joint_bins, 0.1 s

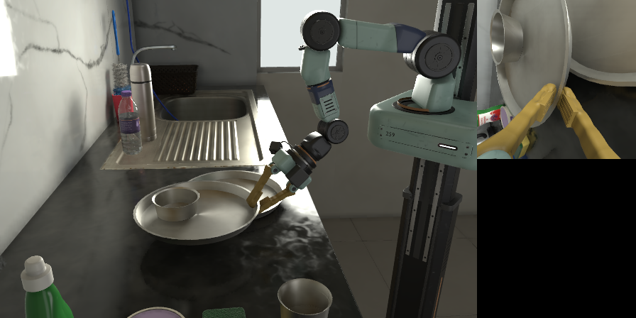R joints 50 70 129 -15 -67 -96, 316 -224 914, 64 -39 -66, -56 36 -75, 4. Torso joints 858. Camera 924 298 1340, -68 -64 -37, -68 73 -1

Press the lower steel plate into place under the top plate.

150 129 132 116 128 119 1 128
